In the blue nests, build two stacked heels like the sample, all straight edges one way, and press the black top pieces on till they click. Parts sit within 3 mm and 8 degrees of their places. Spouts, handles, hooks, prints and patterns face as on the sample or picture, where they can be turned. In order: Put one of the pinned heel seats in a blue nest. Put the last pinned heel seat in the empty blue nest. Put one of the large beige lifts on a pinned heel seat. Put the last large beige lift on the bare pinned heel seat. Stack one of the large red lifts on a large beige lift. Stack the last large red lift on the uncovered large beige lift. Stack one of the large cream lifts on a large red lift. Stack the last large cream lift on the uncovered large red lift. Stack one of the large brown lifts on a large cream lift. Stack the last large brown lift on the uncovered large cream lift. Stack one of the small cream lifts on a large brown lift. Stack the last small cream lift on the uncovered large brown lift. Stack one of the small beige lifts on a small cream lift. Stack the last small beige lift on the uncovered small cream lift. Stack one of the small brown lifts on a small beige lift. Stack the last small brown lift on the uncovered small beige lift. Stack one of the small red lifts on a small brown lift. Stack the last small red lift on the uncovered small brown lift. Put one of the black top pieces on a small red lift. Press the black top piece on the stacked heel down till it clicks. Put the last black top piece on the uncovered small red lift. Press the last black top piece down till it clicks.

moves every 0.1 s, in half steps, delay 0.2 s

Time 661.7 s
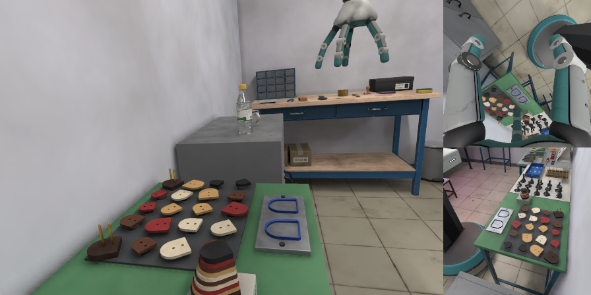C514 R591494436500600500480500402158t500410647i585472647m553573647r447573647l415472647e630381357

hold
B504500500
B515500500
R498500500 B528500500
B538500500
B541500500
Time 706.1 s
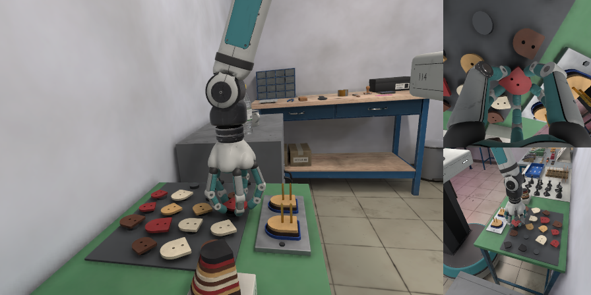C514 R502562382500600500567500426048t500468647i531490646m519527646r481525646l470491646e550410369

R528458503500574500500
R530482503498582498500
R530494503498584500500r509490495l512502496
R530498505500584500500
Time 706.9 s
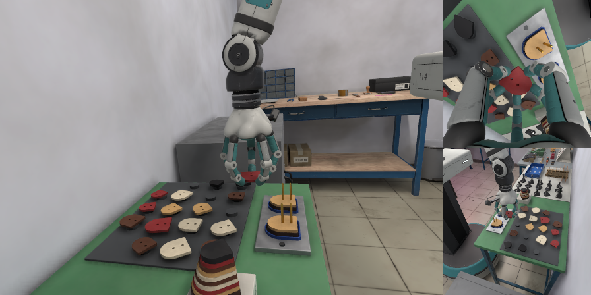C514 R514551383500600500461500408048t500468647i531490646m519527646r481525646l470491646e562399368

R532500503500584500500
R532500503500584500500
R530498503500584500500
R532498503500584500500
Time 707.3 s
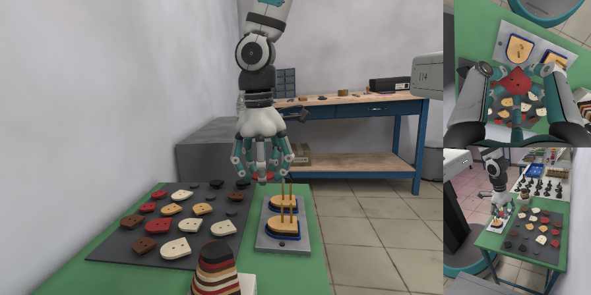C514 R520551384500600500415500448048t500468647i531490646m519527646r481525646l470491646e564398369

R532500503500582500500
R530504503500578500500
R526508503500572500500i488502495r510491495l512502495
R518512504500550500500
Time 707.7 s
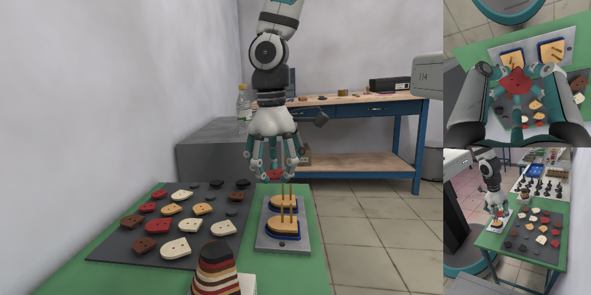C514 R527551384500600500400500506048t500468647i531490646m519527646r481525646l470491646e567396369

R512516502500528500500
hold
R504504500
R502500500500500500500
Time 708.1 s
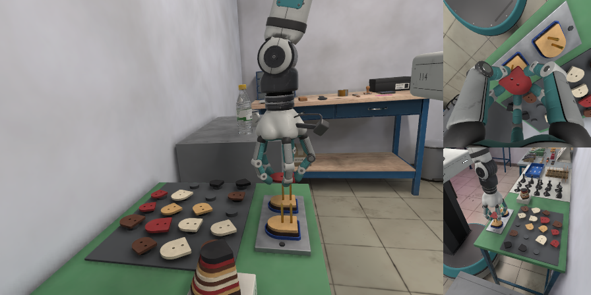C514 R529554385500600500405500531048t500468647i531490646m520526646r482526646l470491646e565397371

hold
hold
R500502502
R500508502r508490495l512501496
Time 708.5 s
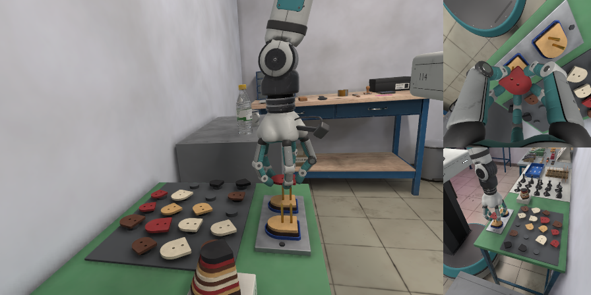C514 R529555385500600500405500531048t500468647i531490646m520526646r482526646l470491646e565397371

R502510502
R502508502
R502510500
R502514500
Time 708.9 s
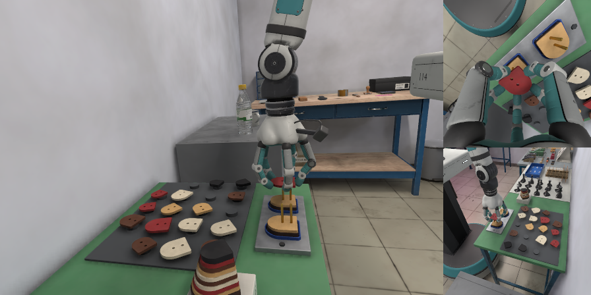C514 R529557385500600500405500531048t500468647i531490646m520526646r482526646l470490646e563399371

R502520500
R500524502
R502528500
R502526500t500508497i491502497m494492497r506493497l509501497
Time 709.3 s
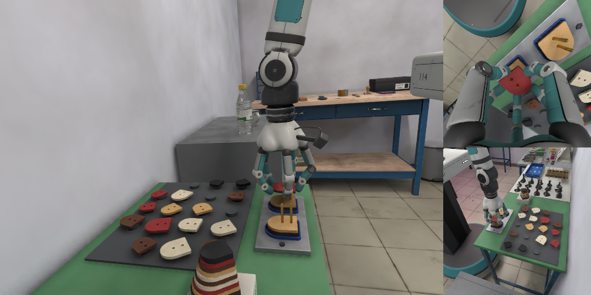C514 R529562385501600500405501531048t500468647i531490646m520526646r482525646l470490646e560402373

R502520500t500503499i497501499m498497499r502498499l503500499
R502512500t500499500i501500500m500501500r500501500l499500500
R502506500
Rt500499500m500501500r500501500
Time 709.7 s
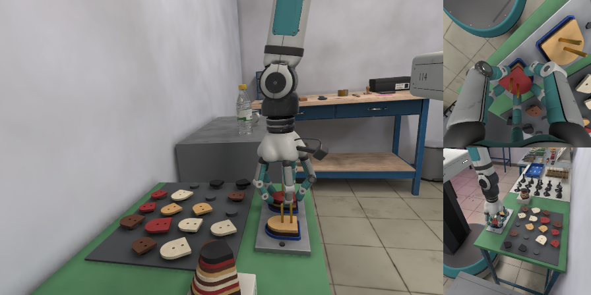C514 R529566385501600500405501531050t500467647i532490646m520527647r481526647l469490646e556405374

Ri501500500m501501500r500501500l499499500
Rt500497500i503499500m502502500r498502500l497499500
Rt500496500i504498500m503504500r497504500l496498500
Ri503499500m502503500
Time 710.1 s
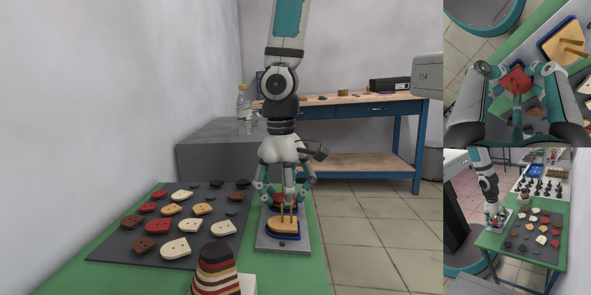C514 R529566385500600500405500531054t500465647i533489646m521529647r480528647l467490647e556406374

R502494502i501500500m501501500
R502480502
R502460502m499500500
R502430500
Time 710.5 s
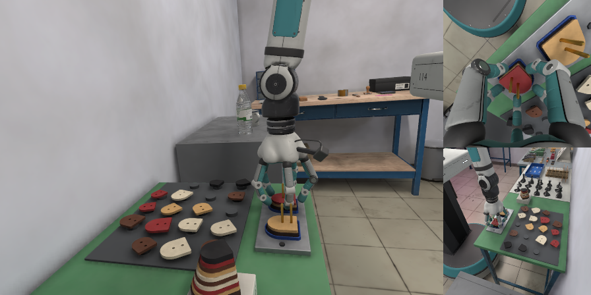C514 R529564385500600500405500531061t500462647i536488646m523531647r478531647l464488647e557404374

R500410500t500502500i499500500m499499500r501498500l502501500
R486418496500496500500t500504499i497501499m498497499r502497499l503501499
R468444493500492500500t500507498i492502498m495493498r505493498l508503498
R432472488500488500500t500500499i500500501m499499500r500499500l500500501
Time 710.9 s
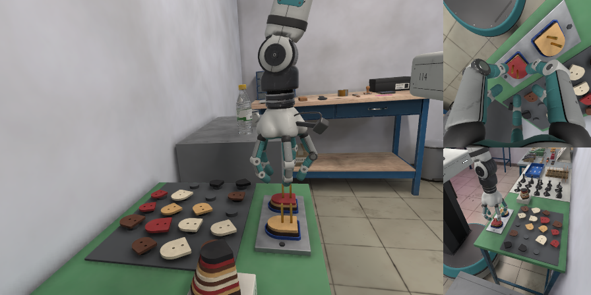C514 R527547384500600500404500529056t500465646i534489646m521529646r479529646l466489646e570394369

R402490482500482500500t500498501i502499501m501501501r499502501l498499501
R383498477500478500500t500497501r498503501l497499501
R377500477500478500500
R377506477498478500500
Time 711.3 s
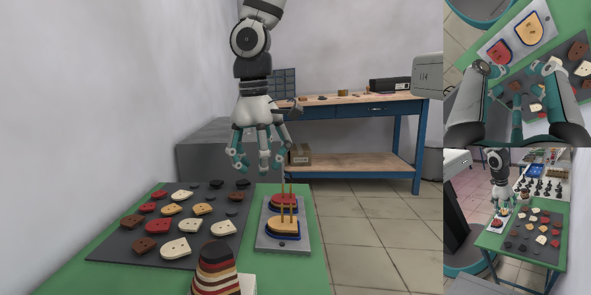C514 R509545381500600500402500518056t500464647i534489646m521529646r479529646l466489647e564397365

R379514477498478502500
R379534475500478502500
R379552475500478502500
R385564479500478502500
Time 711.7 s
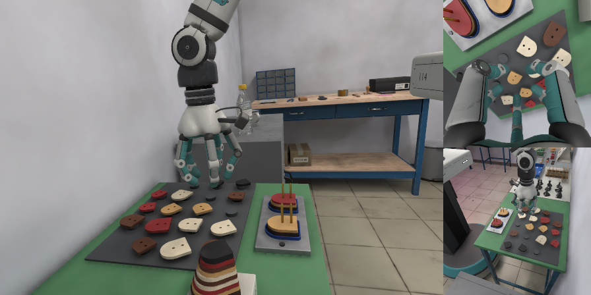C514 R479550375501600500400501500056t500464647i535489647m521529647r479529647l466489647e549410363

R398562480500480502500
R430544488500486502500
R462524493500492502500
R486508500
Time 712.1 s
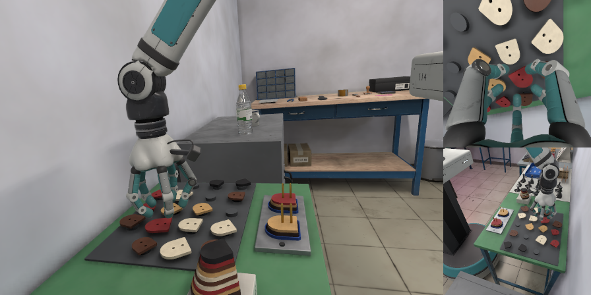C514 R461561372501600500401501488056t500464647i535489647m521529647r479529647l466489647e535429362

hold
hold
hold
hold
